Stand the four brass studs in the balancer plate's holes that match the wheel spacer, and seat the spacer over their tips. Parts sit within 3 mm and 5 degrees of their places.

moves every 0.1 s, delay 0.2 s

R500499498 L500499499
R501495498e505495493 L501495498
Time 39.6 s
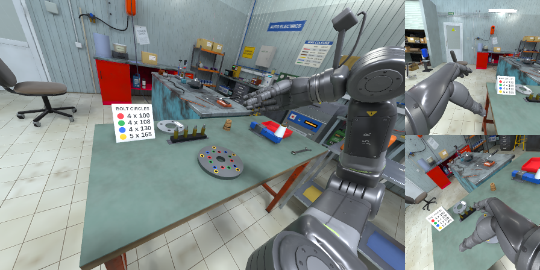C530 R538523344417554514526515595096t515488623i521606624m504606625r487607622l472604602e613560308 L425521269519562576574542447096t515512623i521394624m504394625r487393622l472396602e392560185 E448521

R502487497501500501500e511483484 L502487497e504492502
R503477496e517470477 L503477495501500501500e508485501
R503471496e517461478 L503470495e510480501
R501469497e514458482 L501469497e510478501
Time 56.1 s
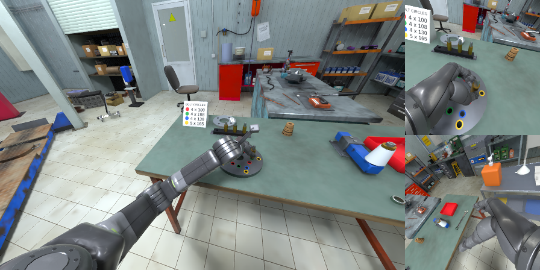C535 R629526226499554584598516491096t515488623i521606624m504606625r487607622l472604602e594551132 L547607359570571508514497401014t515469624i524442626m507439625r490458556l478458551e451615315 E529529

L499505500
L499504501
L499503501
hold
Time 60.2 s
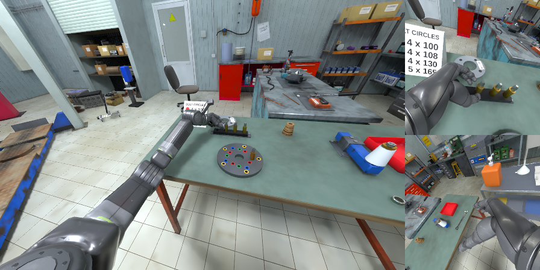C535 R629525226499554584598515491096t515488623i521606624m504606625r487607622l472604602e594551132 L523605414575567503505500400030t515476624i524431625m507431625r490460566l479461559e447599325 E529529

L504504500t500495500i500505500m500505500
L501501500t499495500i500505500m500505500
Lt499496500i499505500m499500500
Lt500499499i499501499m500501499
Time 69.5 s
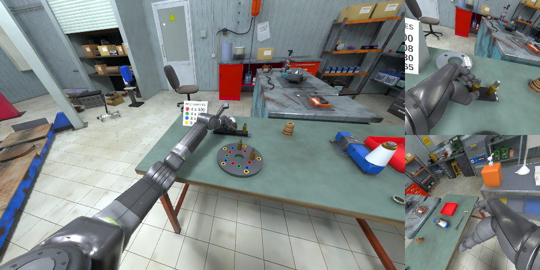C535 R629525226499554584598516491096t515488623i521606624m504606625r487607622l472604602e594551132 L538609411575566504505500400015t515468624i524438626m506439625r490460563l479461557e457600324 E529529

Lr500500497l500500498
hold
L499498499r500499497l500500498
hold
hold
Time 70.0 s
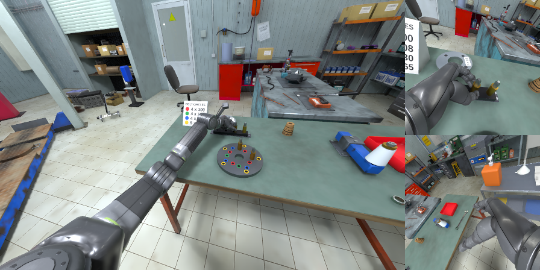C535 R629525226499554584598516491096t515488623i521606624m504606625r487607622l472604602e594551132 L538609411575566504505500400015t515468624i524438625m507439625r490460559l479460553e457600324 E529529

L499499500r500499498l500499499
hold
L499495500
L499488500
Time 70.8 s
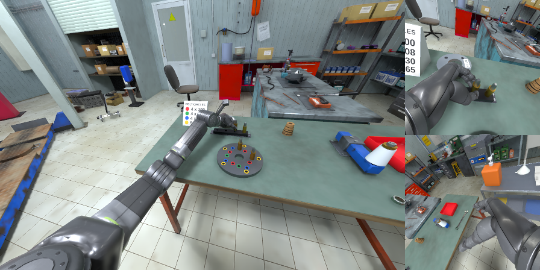C535 R629525226499554584598516491096t515488623i521606624m504606625r487607622l472604602e594551132 L538604409575566504505500400014t515468624i524438625m507440625r490458556l478459551e457599325 E529529

L492475449499498501500t502487496i499507498m499505498e478513494
L492478443t502486496m499506498e480514492
L492479442499499500500i499508498e483512492
L492480441499499500500e486510493
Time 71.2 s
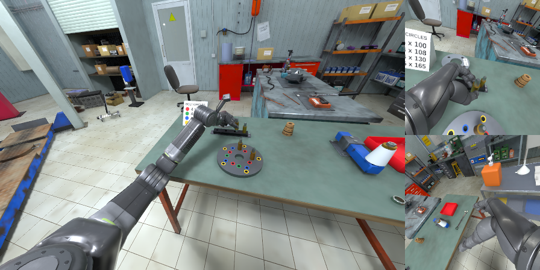C535 R629525226499554584598515491096t515488623i521606624m504606625r487607622l472604602e594551132 L536593394575566505507500400014t515468624i524438625m506440625r490457556l478459551e450602323 E529529

L492485441499498501500e490509494
L492490440499498501500e492510493
L492500442499498501500e492513490
L492513444499498501500e491518486
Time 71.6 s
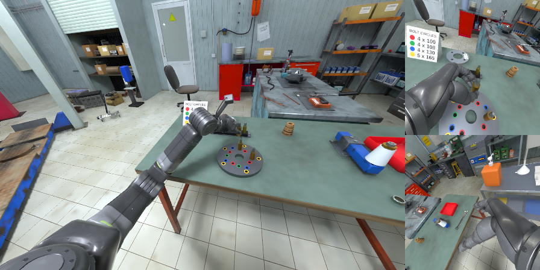C535 R629525226499554584598515491096t515488623i521606624m504606625r487607622l472604602e594551132 L533587371574567507510499400014t514468624i524439626m506440625r490457556l478459551e445606321 E529529

L493528454499498501500e489522481
L495539469499498501500e486524478
L498540483
L499532493499499500500
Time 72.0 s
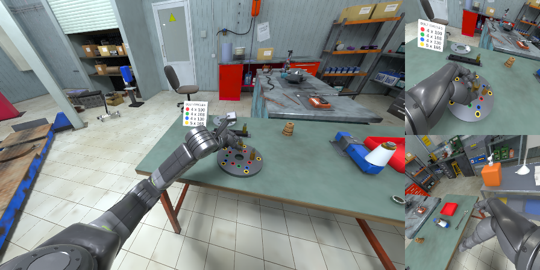C535 R629525226499554584598516491096t515488623i521606624m504606625r487607622l472604602e594551132 L530593351573568509513499401014t514468624i524439626m506440625r490457556l478459551e441613316 E529529

L499519498
L499509500
L499502501
hold
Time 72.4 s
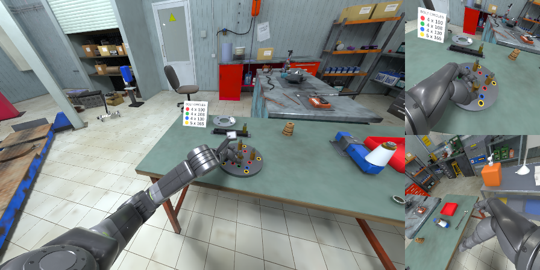C535 R629525226499554584598515491096t515488623i521606624m504606625r487607622l472604602e594551132 L530604348573568509514498401014t514468624i524439626m506440625r490457556l478459551e437620309 E529529

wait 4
L499500502
hold
hold
hold
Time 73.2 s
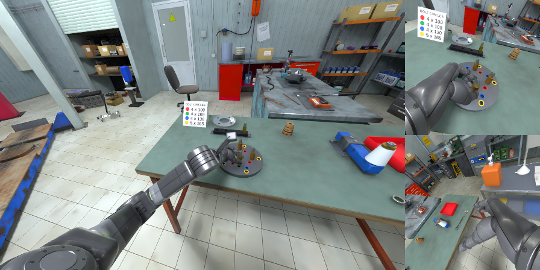C535 R629525226499554584598515491096t515488623i521606624m504606625r487607622l472604602e594551132 L530605348573568509514498401014t514468624i524439626m506440625r490457556l478459551e436620309 E529529

L499500500500500501500
L500501500501500503500
L500503500501500504500
L500504500501500503500
L499505500
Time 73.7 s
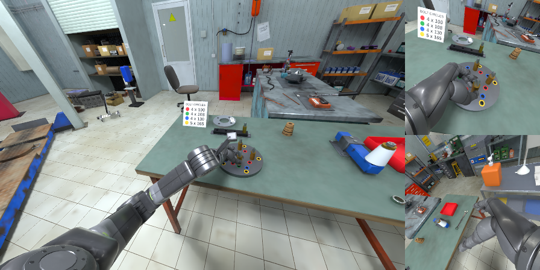C535 R629525226499554584598515491096t515488623i521606624m504606625r487607622l472604602e594551132 L530605348572569509514499401014t514468624i524439626m506440625r490457556l478459551e437620309 E529529

L499505500t503487496i498509497m500505498
L499505501
L499505501
L499505500
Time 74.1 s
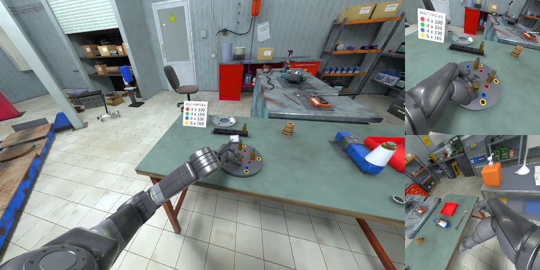C535 R629525226499554584598515491096t515488623i521606624m504606625r487607622l472604602e594551132 L530607348570571510514500401014t514468624i524439626m506440625r490457556l478459551e437620308 E529529

L499505500
L499505500
hold
hold
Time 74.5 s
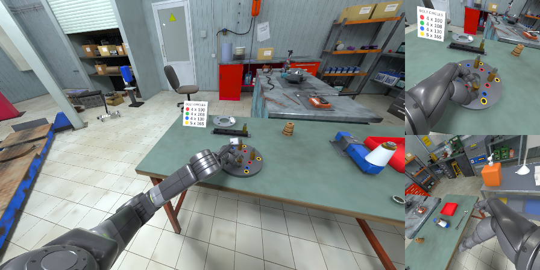C535 R629525226499554584598515491096t515488623i521606624m504606625r487607622l472604602e594551132 L530609348570571510514500401014t515468624i524439626m506440625r490457556l478459551e436621307 E529529

L500501500
hold
hold
Lt501493498i499505498m500503499
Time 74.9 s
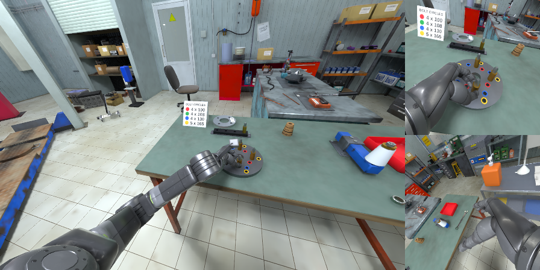C535 R629525226499554584598515491096t515488623i521606624m504606625r487607622l472604602e594551132 L530610348570571510514500401014t515468624i524439626m506440625r490457556l478459551e436621307 E529529

L499500501t499500500i500501500m500501500
L499499501t500501500i500499500m500499500
L500497501t500502500i500499500m500498500
L500492500t500502500i500498500m500497500
L500485501t500503500i500497500m500497500
L499475501t500508500i500492500m500491500r500501502l500501501e508488514
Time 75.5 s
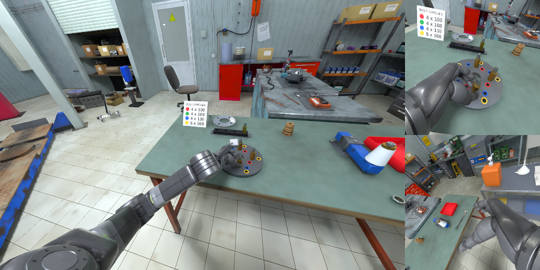C535 R629525226499554584598515491096t515488623i521606624m504606625r487607622l472604602e594551132 L530610348570571510514500401017t515470624i524437626m506439625r490457556l478459551e436621307 E529529

L500466504t500509500i500491499m500490500r500502506l501502505
L502459513r500501505
L505459526500501500500i500497500r500501503l500501503
L509473540500502499500r500500502l500500502
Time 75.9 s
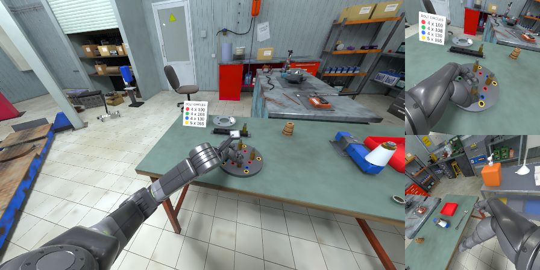C535 R629525226499554584598515491096t515488623i521606624m504606625r487607622l472604602e594551132 L530601348570571510514500401032t515477624i524429626m506430625r490459559l478460553e439617312 E529529

L511490550500503498500r500500502
L512503556500503498500l501500502
L512508557500502497500r500500502e508489508
L512510557500502498500l500500502
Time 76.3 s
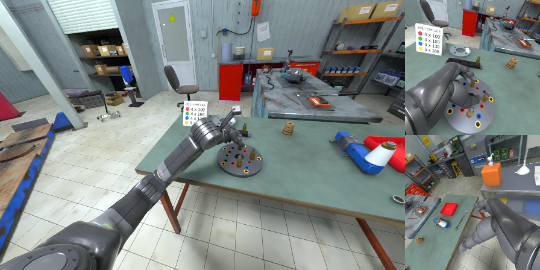C535 R629525226499554584598515491096t515488623i521606624m504606625r487607622l472604602e594551132 L534590362570571508512500401039t515480624i524426626m506427625r490459563l478461557e445610319 E529529

L512511557501502498500r500500502
L513511557501502498500r500501501l500500501
L512512556501502497500r500501501
L511514551
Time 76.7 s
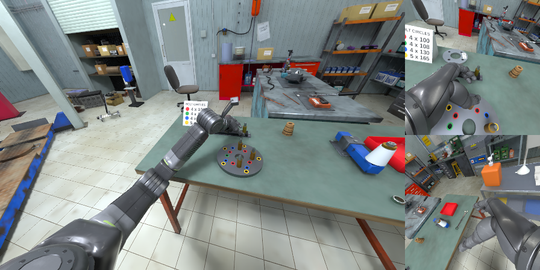C535 R629525226499554584598515491096t515488623i521606624m504606625r487607622l472604602e594551132 L539593383572569505508499400039t515480624i524426626m506427625r490459565l479461559e450605322 E529529

L509517544501501498500
L506518530501501498500
L502517517501501499500
L500511506
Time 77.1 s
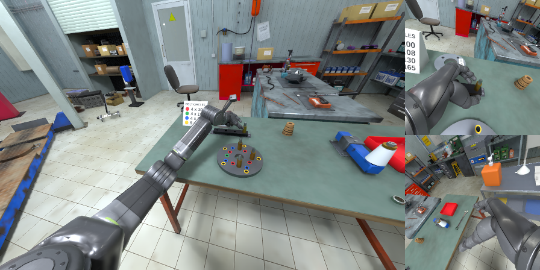C535 R629525226499554584598515491096t515488623i521606624m504606625r487607622l472604602e594551132 L544598403574567503505499400039t515480624i524426626m506427625r490460566l479461560e458598325 E529529

hold
hold
hold
hold
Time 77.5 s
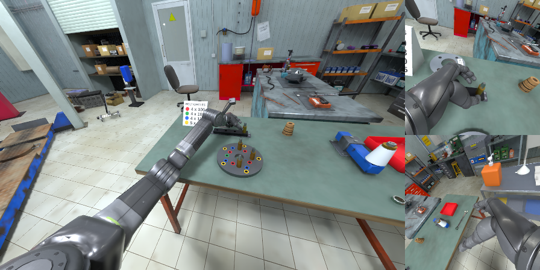C535 R629525226499554584598516491096t515488623i521606624m504606625r487607622l472604602e594551132 L545603407575566503504500400039t515480624i524426626m506427625r490460566l479461560e461598325 E529529

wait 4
L502502500t500496500i500506500m500505500
L505505500
L510509500t500496500i500506500m500505500
L511510501t500496500i500506500m500505500
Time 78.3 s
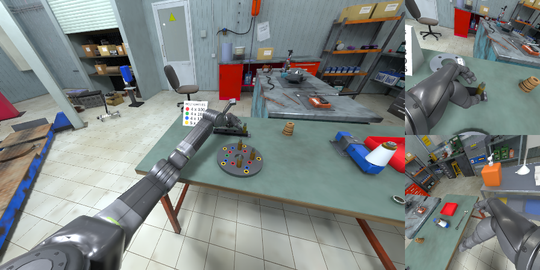C535 R629525226499554584598515491096t515488623i521606624m504606625r487607622l472604602e594551132 L546604407575566503504500400034t515478624i524430626m506429625r490460566l479461560e461598325 E529529

L511510500i500506500m500505500
L507507500t500496500i500506500m500505500
L503504500t500496500i500507499m500505500
Lt500496500i499501499m500505500
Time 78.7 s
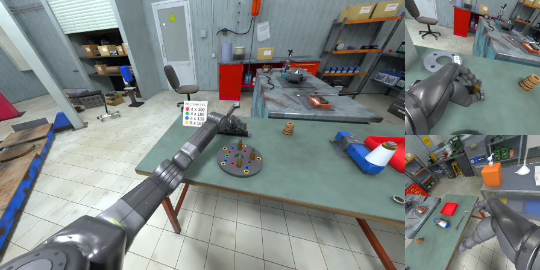C535 R629525226499554584598516491096t515488623i521606624m504606625r487607622l472604602e594551132 L550608407575566503504500400023t515474624i524437626m506436625r490460566l479461560e464598324 E529529

Lt500496500m500505500
Lt501500500i499501500m501500500
Lt500496499i500505500m500502499r500500499
Lt501490497i499508498m500505497r500500497l500500497
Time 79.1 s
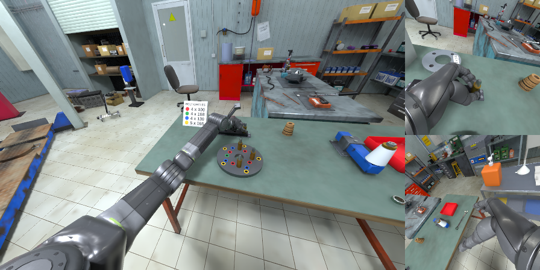C535 R629525226499554584598515491096t515488623i521606624m504606625r487607622l472604602e594551132 L550608407575566503504500400017t515471624i524438625m506440626r490460566l479461560e465598324 E529529

Lt501486496i499508497m499507497l501500497
Lr500500497
Li499508498r500500497l501499497
Lm500506498
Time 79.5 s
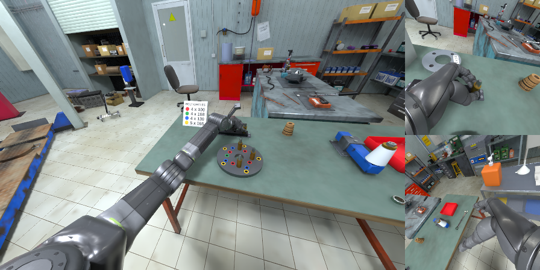C535 R629525226499554584598516491096t515488623i521606624m504606625r487607622l472604602e594551132 L550608407575566503504500400014t515470624i524440625m506441625r490460563l479461557e465598324 E529529

Lr500500497l500500498
L500495500t502487496i498508497r500500497l500500498
L500489500
L498482497
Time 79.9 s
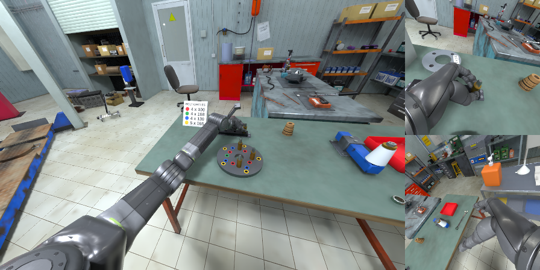C535 R629525226499554584598516491096t515488623i521606624m504606625r487607622l472604602e594551132 L550608407575566503504500400014t515470624i524441626m506441625r491460560l479460554e465598324 E529529

L493476492r499499498l500499498
L486476483e481503501
L477480471499498500500e471512498
L470486461r500498499l500499499e464519494
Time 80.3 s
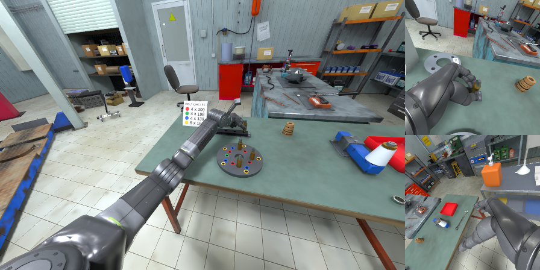C535 R629525226499554584598516491096t515488623i521606624m504606625r487607622l472604602e594551132 L549602405575566503504500400014t514470624i524441625m506441625r490460557l479459552e464597324 E529529

L468489456499497500500e463522491
L467492455499498501500
L468494454499498501500
L467497454499498501500
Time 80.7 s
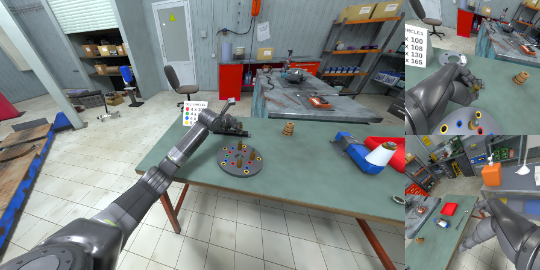C535 R629525226499554584598515491096t515488623i521606624m504606625r487607622l472604602e594551132 L539597391575566506508500400014t514470624i524441625m506441625r490458556l478458551e452604322 E529529

L467501455499498501500
L469508459498498501500
L475515465498498501500
L482520476499498501500e477512483
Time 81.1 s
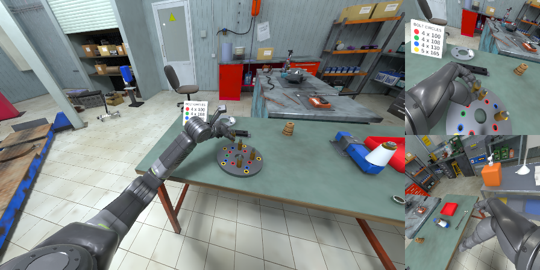C535 R629525226499554584598516491096t515488623i521606624m504606625r487607622l472604602e594551132 L526596373573568508511499401014t514470624i524441625m506441625r490458556l478458551e438610317 E529529

L490520488e484508487
L496515496499499500500e492505492
hold
hold
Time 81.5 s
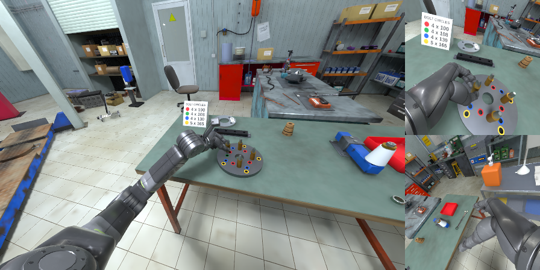C535 R629525226499554584598515491096t515488623i521606624m504606625r487607622l472604602e594551132 L520604365572568509514498401014t514470624i524441625m506441625r490458556l478458551e429615311 E529529

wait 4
L500500501
hold
hold
hold
L499500501
L499502502499500500500
L498504502
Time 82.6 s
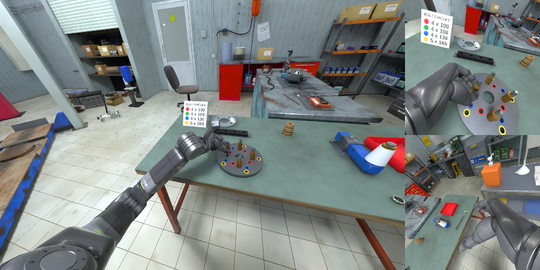C535 R629525226499554584598515491096t515488623i521606624m504606625r487607622l472604602e594551132 L520605365572568509514497401014t514470624i524441625m506441625r490458556l478458551e429616310 E529529

L498505501499500500500
L499506500
L499506500
L500505501
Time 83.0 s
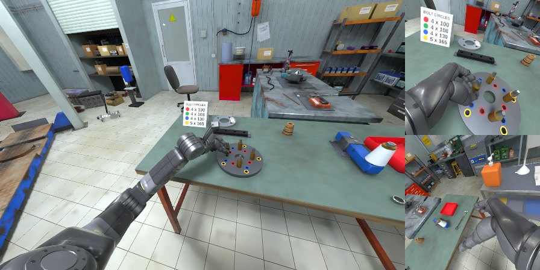C535 R629525226499554584598515491096t515488623i521606624m504606625r487607622l472604602e594551132 L520607365572569508514496401014t514470624i524441625m506441625r490458556l478458551e429616310 E529529

L499505501
L500505501
L499505500
L499504500
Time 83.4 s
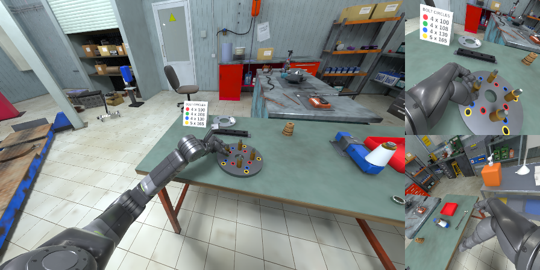C535 R629525226499554584598515491096t515488623i521606624m504606625r487607622l472604602e594551132 L520609365572569508514496401014t515470624i524441625m506441625r490458556l478458551e428617309 E529529

hold
hold
Lt501490497i499506498m499504498
L500499501t500497499i500502499m500501499
Lt500501500i500499500m500499500
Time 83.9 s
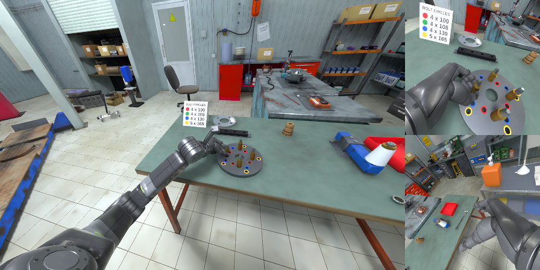C535 R629525226499554584598515491096t515488623i521606624m504606625r487607622l472604602e594551132 L520610365572569508514496401014t515470624i524440625m506441625r490458556l478458551e428618308 E529529

L500497501t500501500i500499500
L499492500t500502500i500498500m500498500
L499485500t500502500i500498500m500497500
L499476501t500505500i500493500m500492500r500501502l500501501
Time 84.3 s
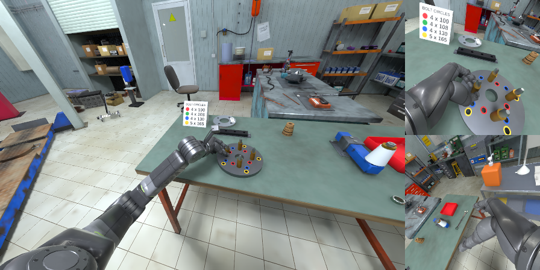C535 R629525226499554584598515491096t515488623i521606624m504606625r487607622l472604602e594551132 L520610366572569508514496401017t514472624i524439626m506440625r490458556l478458551e428618308 E529529

L499468503500500501500t500510500i500488500m500487500r500503503
L496466510500502504500t501515500i500484500m500483500r500501506l500501504
L492468518500503508500t501517500i500483499m500482500r500501504
L490475523501505512500t500516500i500484499m500484500r500500503l501501506
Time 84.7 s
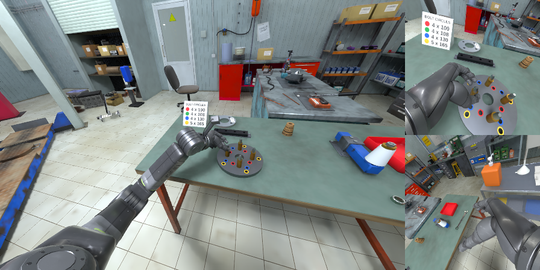C535 R629525226499554584598515491096t515488623i521606624m504606625r487607622l472604602e594551132 L520600366572569508514496401035t514479624i524429626m506429625r490460558l478459552e430615312 E529529

L489482525501507516500t500509500i500490500r500500502l500500503
L489488526501508517500t500503500r500500502l500500502
L488490528501508518500r500500502l500500502
L488493529502507518500r500500502
